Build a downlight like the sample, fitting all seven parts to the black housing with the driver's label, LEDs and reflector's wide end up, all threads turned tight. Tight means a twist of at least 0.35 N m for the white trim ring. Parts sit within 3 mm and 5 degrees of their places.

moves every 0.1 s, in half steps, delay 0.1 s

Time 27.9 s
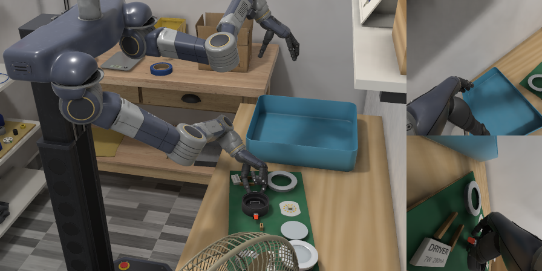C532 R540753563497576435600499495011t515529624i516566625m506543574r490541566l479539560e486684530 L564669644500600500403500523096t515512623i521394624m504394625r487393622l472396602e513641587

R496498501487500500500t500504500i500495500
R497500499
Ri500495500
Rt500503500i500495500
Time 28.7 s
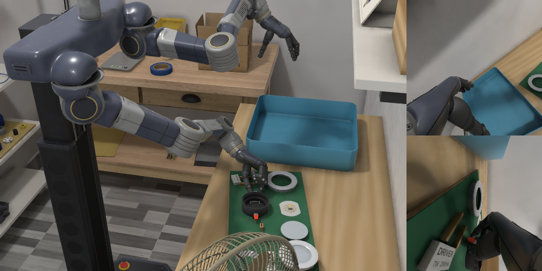C532 R540753563497568427600499495003t515533624i516558626m506543574r490541566l479539560e485683537 L564669644500600500403500523096t515512623i521394624m504394625r487393622l472396602e513641587

Rt501507498r500500497l501500497
Rt501510497i501492497m500500497
Rm500500497r500500497l501501497
Rm500500497r500500497
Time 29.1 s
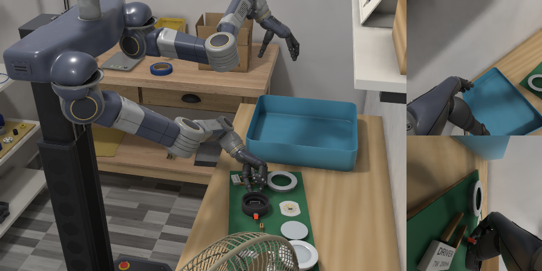C532 R540753563497568427600499495002t515533624i516557625m506544572r490541563l479539557e485683537 L564669644500600500403500523096t515512623i521394624m504394625r487393622l472396602e513641587

Rt501508498m500500497l500500498
R497492503503500501500m500500497r500500497l500500498
R498484507508500499500
R499482504518500498500t501509498m500500497r500501497l500501498
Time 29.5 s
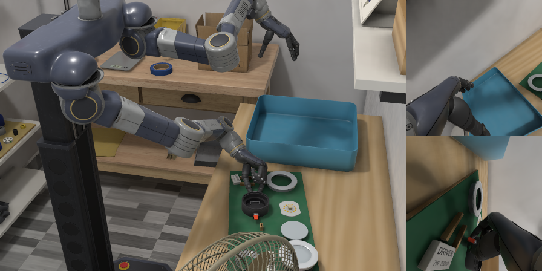C532 R540752563496569428600500495002t515534624i516557625m506544568r490540560l479540554e485683537 L564669644500600500403500523096t515512623i521394624m504394625r487393622l472396602e513641587

R497484499531500498500e515494436
R498482492541500497500
R497482490547500497500m500501498r499501499l500501499
R496482489550500499500
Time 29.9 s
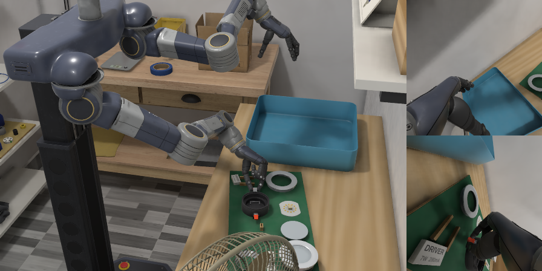C532 R540749564498583444600499495002t515534624i516557625m506544565r491541558l479541552e487682524 L564669644500600500403500523096t515512623i521394624m504394625r487393622l472396602e513641587

R496484489552500498500
R496486489551502496500e467518412
R496490487551502496500
R497492484550500499500
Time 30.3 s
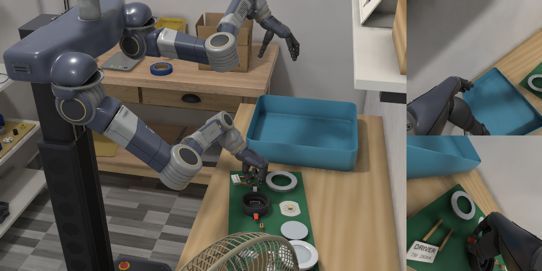C532 R540746564500598479600499494002t515534624i516557625m506545564r490542557l478541552e482686503 L564669644500600500403500524096t515512623i521394624m504394625r487393622l472396602e513641587

R496494482550500499500
R497496484546500498500e439528442
R498498486541500497500e445522455
R498498488530500497500
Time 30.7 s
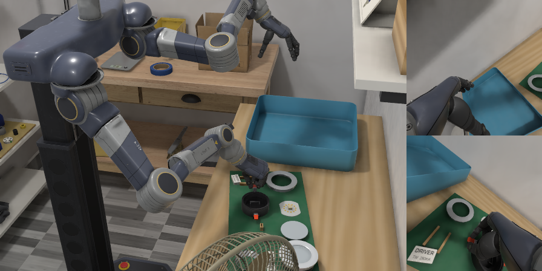C532 R539745562501599516600500494002t515534624i516557625m506545564r490542557l478541552e469693488 L563669644500600500403500524096t515512623i521394624m504394625r487393622l472396602e513641587

R498500492518500498500
R497500497510500499500
hold
hold
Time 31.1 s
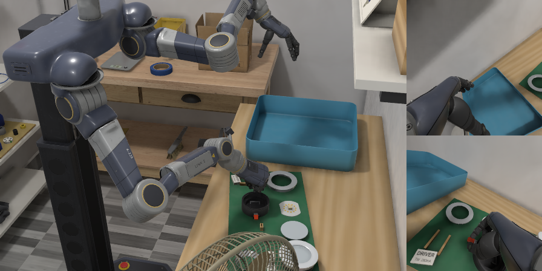C532 R540745560503595532600499494002t515534624i516557625m506545564r490542557l478541552e462696483 L563669644500600500403500523096t515512623i521394624m504394625r487393622l472396602e513641587

hold
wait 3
R499506498
R499514496
R497516499
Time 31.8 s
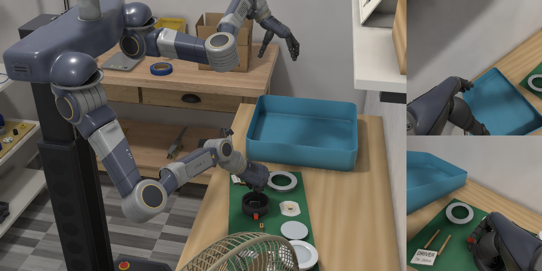C532 R540746560503595532600499494002t515534624i516557625m506545564r490542557l478541552e462696483 L563669644500600500403500523096t515512623i521394624m504394625r487393622l472396602e513641587

R497512499t502509497i501492498r500501499
hold
R497502499
hold
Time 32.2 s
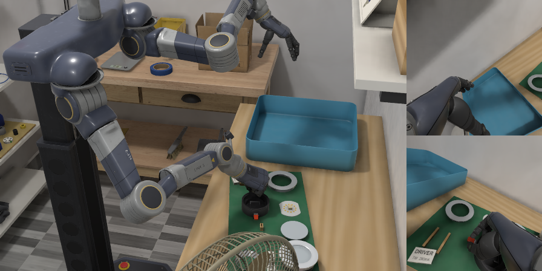C532 R540748560503595532600499494002t516535624i516558626m506545564r490543556l478541551e461697484 L563669644500600500403500523096t515512623i521394624m504394625r487393622l472396602e513641587

hold
hold
R498504501
R498508501t501506499i501493498
Rt500502499i500498499
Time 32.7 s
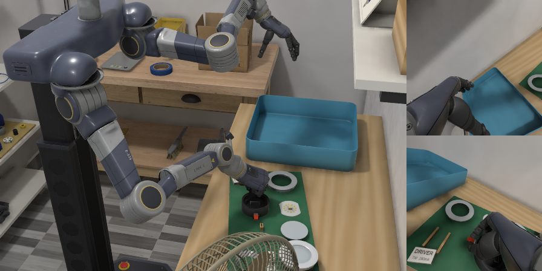C532 R540749560503595532600499494002t516535624i516558626m506545564r490543556l478541551e461697484 L563669644500600500403500523096t515512623i521394624m504394625r487393622l472396602e513641587

R498502501t500499500i500501500
Rt500498500i500502500
Rt500497500i499503500
Rt500496500i499504500
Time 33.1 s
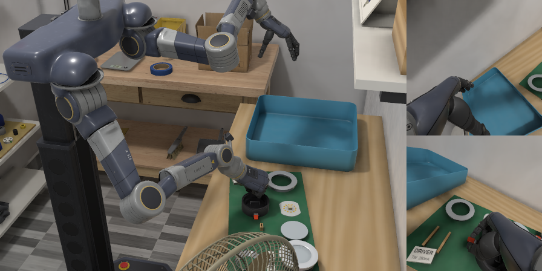C532 R540750560503595532600499494004t515533624i516559626m506545564r490543556l478541551e461698484 L563669644500600500403500523096t515512623i521394624m504394625r487393622l472396602e513641587

Ri499505500m500501503r500499502l500499502
Rt500499500i500503499m500499507r500498506l501498506
R497496499m500499504r500499504
R497482499m500500502l500499502
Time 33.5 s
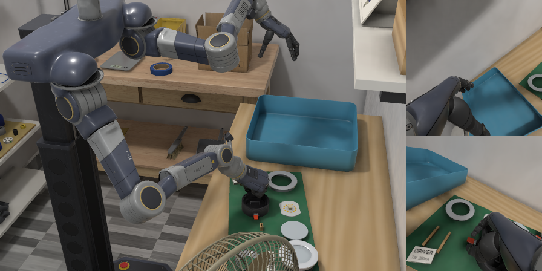C532 R540750560503595532600499494010t515529624i515564626m506545567r490541559l478540554e461698484 L563669644500600500403500523096t515512623i521394624m504394625r487393622l472396602e513641587

R497468503499498498500t500496500i500504500m500499504r500500502l500500502
R488458516493494498500t500492500i500508500e522480497
R477458533485490499500m500499504e536476507
R462470558474482498500r500500502l500500502e552476530
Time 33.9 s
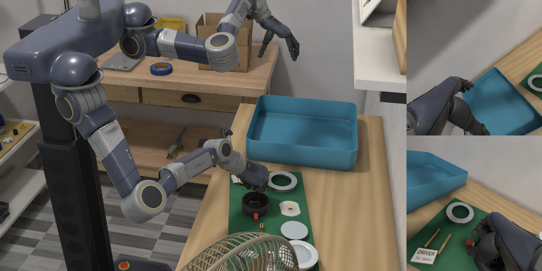C532 R539744561503595531600498496015t515526624i515568625m507543572r490541563l478539558e462696484 L563669644500600500403500523096t515512623i521394624m504394625r487393622l472396602e513641587

R450486579466476498500r500500502e563476553
R450502579466476498500r500500502e560480563
R458514566473480500500e547486561
R472520543482486502500r500499501l501500500
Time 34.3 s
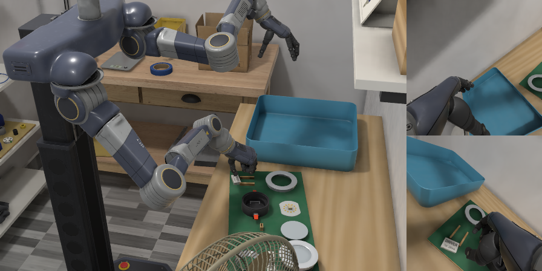C532 R530741575501600509599498512021t515522624i515572625m507543574r490541565l478539559e474691493 L563669644500600500403500523096t515512623i521394624m504394625r487393622l472396602e513641587

R483520520490492501500
R491514505
R496504499
hold
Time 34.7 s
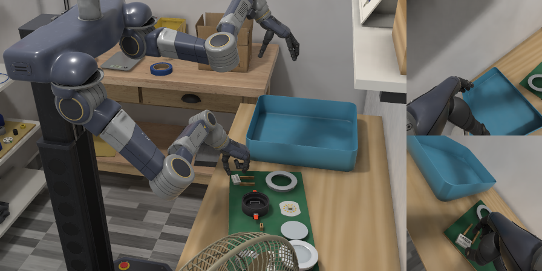C532 R526745581500600499598500519021t515522624i515572625m507543574r490540566l479539560e478690500 L564669644500600500403500523096t515512623i521394624m504394625r487393622l472396602e513641587

hold
hold
R500516500
R500530500501500497500
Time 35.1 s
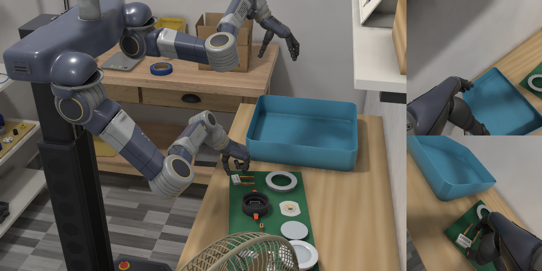C532 R526745581500600500598500519021t515522624i515572625m507543574r490540566l479539560e478690500 L564669644500600500403500523096t515512623i521394624m504394625r487393622l472396602e513641587

R497532499
R497526499t500504500i500497500
R497514499t500512500i500489500
R497506499i500489500
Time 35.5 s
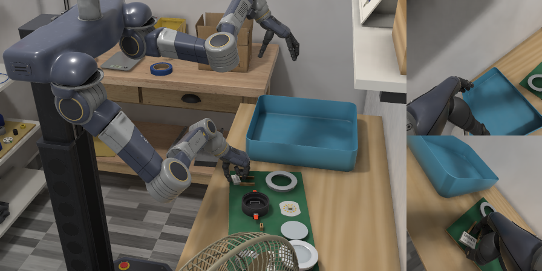C532 R526752581501600500598499519018t515524624i515570625m507543574r490540566l479539560e476693500 L563669644500600500403500523096t515512623i521394624m504394625r487393622l472396602e513641587

Rt500503499i500497499
Rt501506498i501494498m500500498r500500498l500500498
Rt501510497i502491497m500500497r500500497
Rm500500497r500500497l501500497
R498498501t501510498i501491498m500500497r500500497
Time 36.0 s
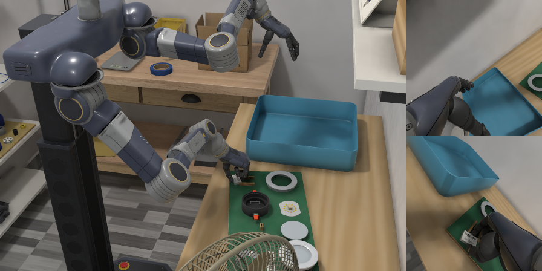C532 R526752581501600500598499519009t515530624i516564625m507543572r490540564l479539558e475693500 L564669644500600500403500523096t515512623i521394624m504394625r487393622l472396602e513641587

Ri501490497m500500497r500500497l501501498
R497496499m500500497r500500497l500500498
R499484496m500500497r500500497l500500498e509488495
R503470489
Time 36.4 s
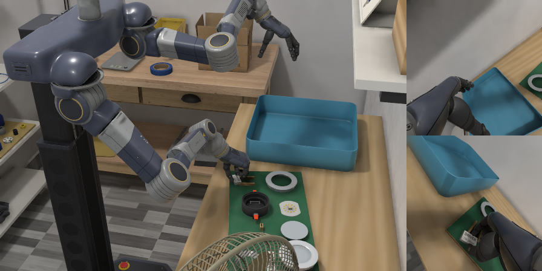C532 R526752581501600500598499519009t515530624i516564625m507543568r490540561l479540555e475693500 L564669644500600500403500523096t515512623i521394624m504394625r487393622l472396602e513641587

R509458470500506500500m500500497r500501497l500501498
R515454449500510500500
R523456427500514500500
R530462410500518500500t501511497i501491498m500501498r500501499l500501498e485484446
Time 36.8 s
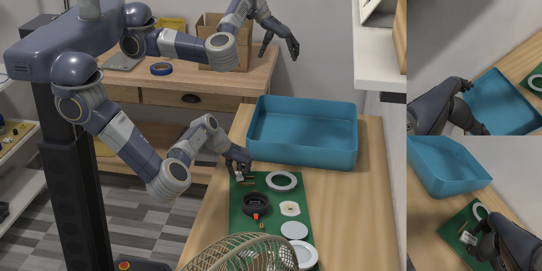C532 R528744575501600500599499515009t516530624i516564625m507543565r490541558l479540553e476690495 L564669644500600500403500523096t515512623i521394624m504394625r487393622l472396602e513641587

R531476402500520500500e480484445
R530488404500518500500
R526500418500516500500m500501499r499501499
R521512434498514501500
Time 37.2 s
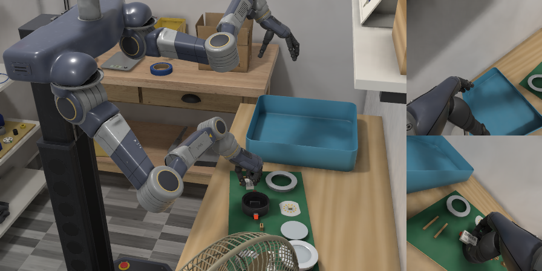C532 R535739555501600501600499501009t516530624i516564625m507544563r490541557l478541551e471688484 L564669644500600500403500524096t515512623i521394624m504394625r487393622l472396602e513641587

R512522458498508501500
R506522479500504500500
R502512493
hold
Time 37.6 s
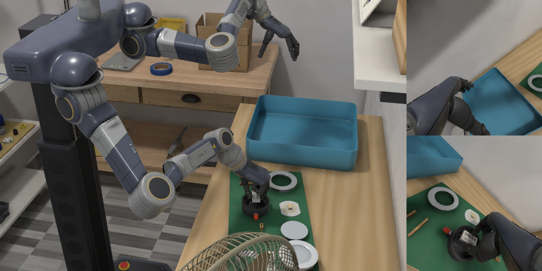C532 R539743545501600500600499494010t516530624i516564625m507545562r490542556l478541551e467689480 L563669644500600500403500523096t515512623i521394624m504394625r487393622l472396602e513641587

hold
hold
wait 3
R496512499503500501500e499498498
R493524498503500503500
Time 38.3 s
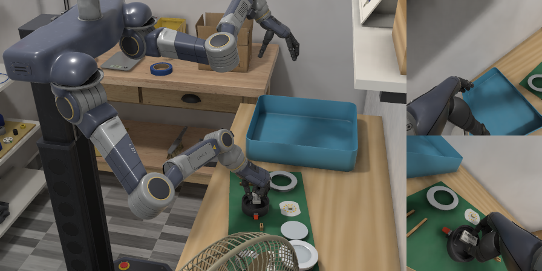C532 R539743545501600500600499494010t516530624i516564625m507545562r490542556l478541551e467689481 L563669644500600500403500523096t515512623i521394624m504394625r487393622l472396602e513641587

R495526497
R496524499
R498518501
R500512500t500507498i501493498r500501500
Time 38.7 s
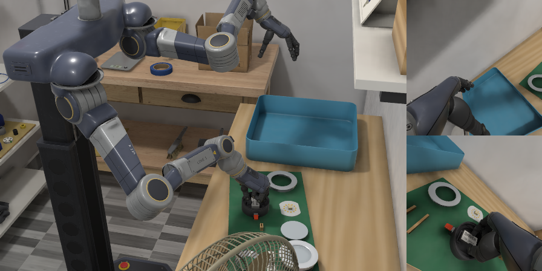C532 R538749544499600502600501494010t516530624i516564625m507545562r490542556l478541551e466691481 L563669644500600500403500523096t515512623i521394624m504394625r487393622l472396602e513641587

R498508501t500503499i500497499
Rt500499500i500501500r500499500
Rt500499500i500501500r500499500
hold
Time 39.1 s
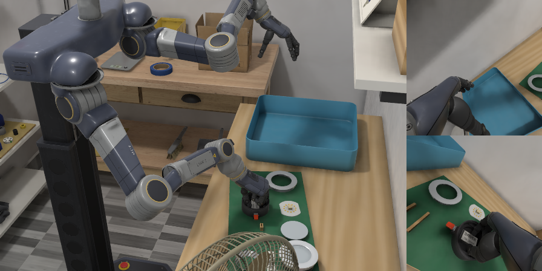C532 R538751545499600502600501494011t515529624i515565625m507545562r490542556l478541551e465692481 L563669644500600500403500523096t515512623i521394624m504394625r487393622l472396602e513641587

hold
hold
R497480499
R500462500m499498512r500499510l501498509
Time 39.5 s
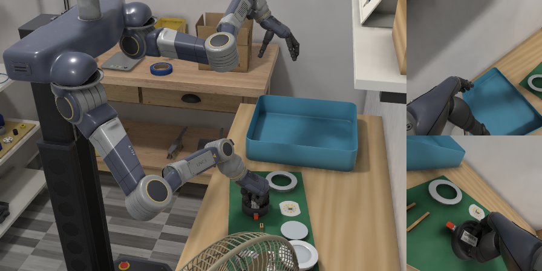C532 R538751544499600502600501494013t515528624i515566625m507545562r490542556l478541551e465692481 L563669644500600500403500523096t515512623i521394624m504394625r487393622l472396602e513641587

R513448500500498500500t500505499i500496499m499498511r500499509l501498508e521474493
R532448500500496500500t501509498i501492498m500500506r500500505l500499504e534466500
R568462503499494498500t500511497i501489497m500500497r500500497l500500498e547464516
R598484504497492499500m500500497r500500497e557464534
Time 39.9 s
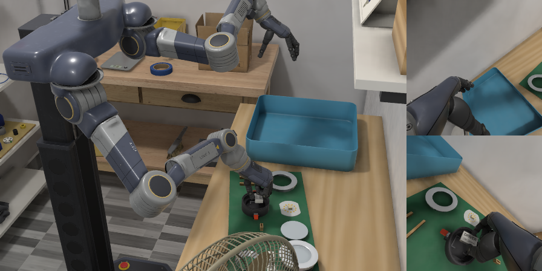C532 R542741544499600501600501495009t515530624i515565625m506543572r490541564l479539558e469687480 L563669644500600500403500523096t515512623i521394624m504394625r487393622l472396602e513641587

R598504504497492499500m500500497r500500497l501501498e551470542
R583518503499492498500t501509498m500500497r500500497l501501498e539482544
R552526500i501491498m500500497l501501498e524494534
R525524498t501508498i501492498m500500497r500501497l500500498
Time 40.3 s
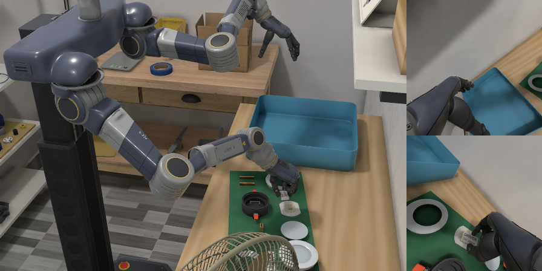C532 R562741545499600500600501501009t515530624i515565625m506543568r490541560l479540555e480681489 L564669644500600500403500523096t515512623i521394624m504394625r487393622l472396602e513641587

R506516498i501493498m500500497l500500498
Rt501506499i501494499m500501498r500501498l500501498
Rt501505499i501495499r500501499
Ri501496499l500501500
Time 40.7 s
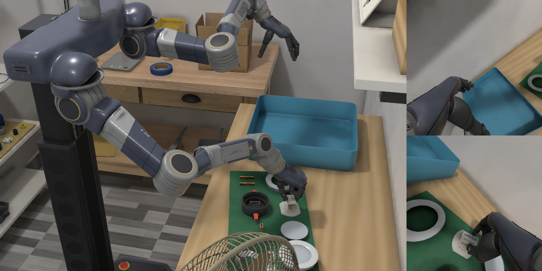C532 R566745545500600500600500502009t515530624i515565625m506544564r490542557l479541552e481681491 L563669644500600500403500523096t515512623i521394624m504394625r487393622l472396602e513641587

Rt500504499m500500501r500500501l500500501
Rt500503499i500497499m500500503r500500502l500499502
Rr500500502
Rt500504499i500496499
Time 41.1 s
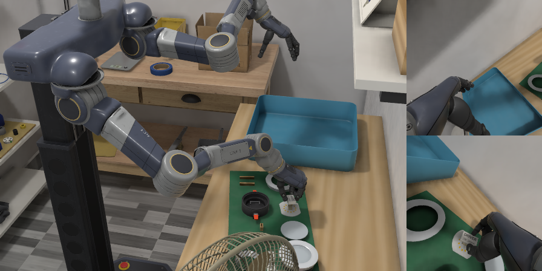C532 R566745545500600500600500502010t515530624i515565625m506544565r490542558l478541553e481681491 L564669644500600500403500523096t515512623i521394624m504394625r487393622l472396602e513641587

Rt500507499i501493499
R492486501t500508498i501492498m500500499r500500499l500501499
R481476500m500501498r500501498l500501498
R461472498500502500500t501506498i501493498
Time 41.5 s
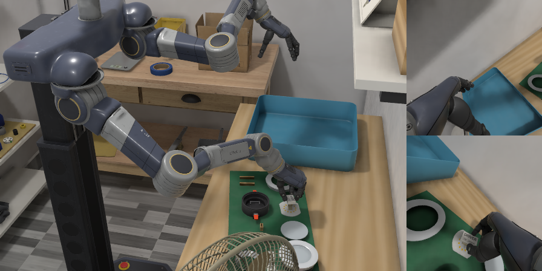C532 R565744545500600500600500502009t515530624i515565625m506544566r490542559l478541553e481681491 L564669644500600500403500523096t515512623i521394624m504394625r487393622l472396602e513641587

R440476496500504500500t501505499i501495499l501500500
R422484498500506500500i501496499m500499501r500499501e467514464
R411494497500506500500l501499502e462518466
R418504499498506501500t500505499i500496499m500499502e462522474
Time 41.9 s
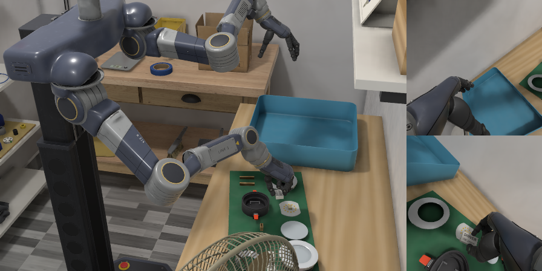C532 R554739545501600500600499499010t515530624i516565625m507545565r490543558l479541552e475683484 L563669644500600500403500523096t515512623i521394624m504394625r487393622l472396602e513641587

R435512500r499500501e468522485
R458518499500502500500e477518493
R475520500501502502500m500500501r500500501
R487512500t500504499l500500501
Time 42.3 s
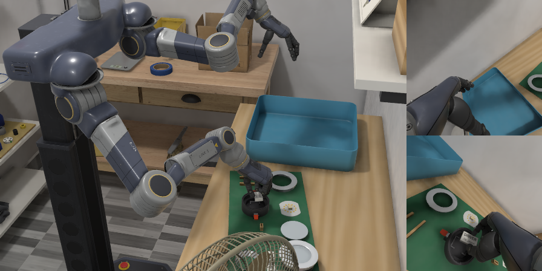C532 R540741544501600500600499496010t515530624i515565625m507544566r490542559l479540554e468688480 L563669644500600500403500523096t515512623i521394624m504394625r487393622l472396602e513641587

Ri500496499m500500501r500500501
Rm500500501
hold
hold
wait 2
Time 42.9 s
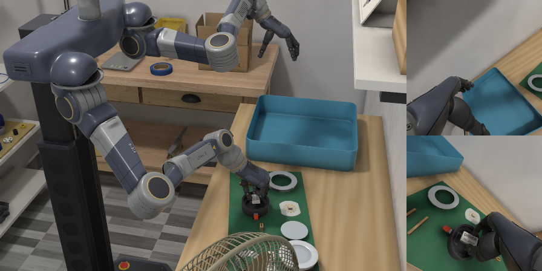C532 R538743544500600500600500495010t515530624i515565625m507543567r490542560l478540555e467689480 L563669644500600500403500523096t515512623i521394624m504394625r487393622l472396602e513641587

R499500498508500499500
R499502496517502501500
R497506497523502501500
R497508497525502500500
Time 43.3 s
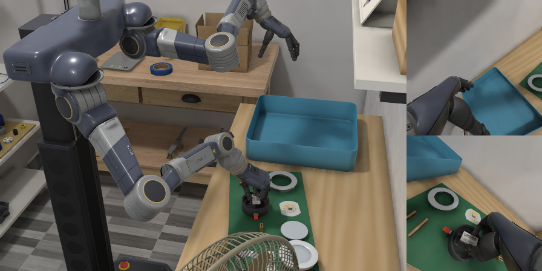C532 R538743544500600508600501495010t515530624i515565625m507543567r490542560l478540555e464690478 L564669644500600500403500523096t515512623i521394624m504394625r487393622l472396602e513641587

R499512496521504501500
R499518496517502501500
R499522498
R498522501e496504501
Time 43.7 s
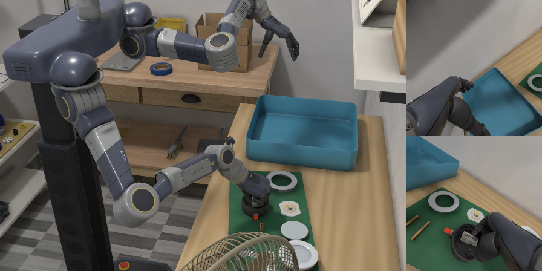C532 R538747544499597523600502493010t515530624i515565625m507543567r490542560l478540555e458693477 L563669644500600500403500523096t515512623i521394624m504394625r487393622l472396602e513641587

R498516501500500500500e503500501
R497510499t500503500i500497500
R497506499t500501500i500499500
Rt500499500i500501500
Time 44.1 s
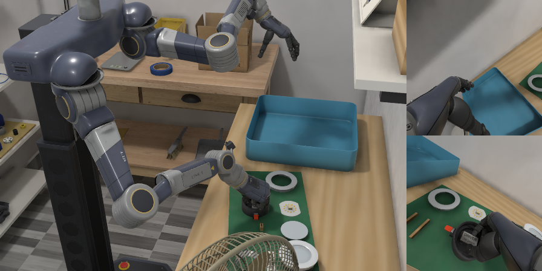C532 R538750544499597523600502494010t515529625i515565625m507543567r490542560l478540555e457694477 L564669644500600500403500523096t515512623i521394624m504394625r487393622l472396602e513641587

R498502501t500498500i500502500
Ri500502500
hold
Rt500498500r500500501
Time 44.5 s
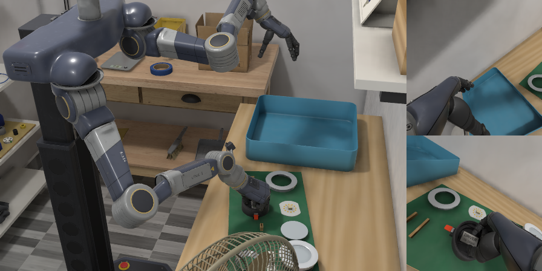C532 R538751544499597523600502493013t515528625i515567625m507543568r490542560l478540555e457694477 L564669644500600500403500523096t515512623i521394624m504394625r487393622l472396602e513641587

Rt500500499i500499500
R497496505
R496494508t500501500m500500501l500500501
R496494508m500500502r500500502l500500502
R496496506m500500505
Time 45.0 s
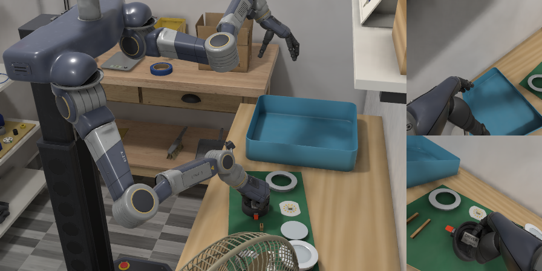C532 R538750545499597523600502493012t515527624i515566625m507543568r490542561l478540555e457694477 L563669644500600500403500523096t515512623i521394624m504394625r487393622l472396602e513641587

R494498502r500500502l500500502
Rm500500502r500500502
Rm499500502l500500501
Rt500498500i500502500r500499501
